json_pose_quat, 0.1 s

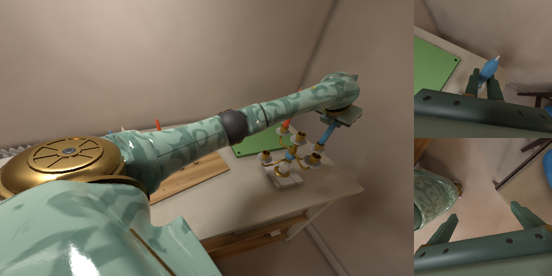R 304 -399 771, 0 0 -100, 58 -82 0, 110. L 755 109 1079, 69 -13 -71, -19 -98 0, 17. Base. Head 50 41. Camera 117 65 1391, 48 58 -66, 77 -64 0
{"right": {"position": [0.304, -0.399, 0.771], "rotation": [0.000, 0.953, 0.304, 0.001], "gripper": 0.110}, "left": {"position": [0.755, 0.109, 1.079], "rotation": [0.035, 0.922, -0.087, 0.377], "gripper": 0.017}, "base": [0.000, 0.000, 0.000], "head": [0.874, 0.717]}

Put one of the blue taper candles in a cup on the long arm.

{"right": {"position": [0.304, -0.399, 0.772]}, "left": {"position": [0.754, 0.110, 1.072], "gripper": 0.011}}
